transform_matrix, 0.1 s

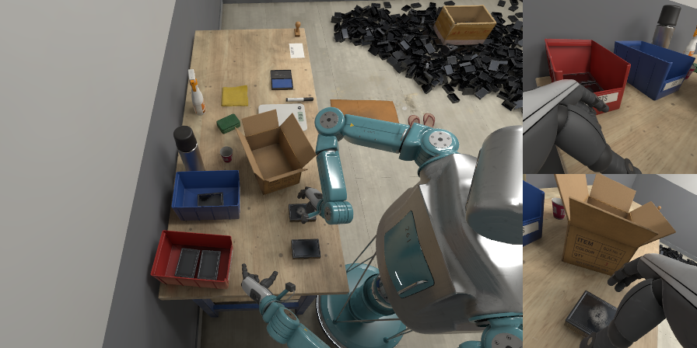R 377 -226 91, 30 0 -95, 0 -100 0, 83, tips 15 -2 124, 21 96 125, 4 96 125. L 540 -14 74, -19 -71 -67, -97 26 0, 63, tips 15 6 124, 15 -100 126, 6 -44 74. Camera 535 253 1103, -1 -53 -85, -100 3 -1
right matrix: 0.952 0.003 0.305 0.377 0.003 -1.000 0.002 -0.226 0.305 -0.001 -0.952 0.091; gripper: 0.083; thumb: 0.015 -0.002 0.124; index: 0.021 0.096 0.125; middle: 0.004 0.096 0.125
left matrix: -0.176 -0.965 -0.194 0.540 -0.650 0.262 -0.714 -0.014 0.740 0.001 -0.673 0.074; gripper: 0.063; thumb: 0.015 0.006 0.124; index: 0.015 -0.100 0.126; middle: 0.006 -0.044 0.074

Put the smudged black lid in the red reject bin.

right matrix: 0.953 0.003 0.304 0.380 0.002 -1.000 0.002 -0.234 0.304 -0.001 -0.953 0.075; gripper: 0.074; thumb: 0.015 0.001 0.124; index: 0.021 0.094 0.125; middle: 0.004 0.094 0.125
left matrix: -0.175 -0.965 -0.194 0.540 -0.650 0.262 -0.714 -0.014 0.740 0.001 -0.673 0.074; index: 0.016 -0.100 0.125
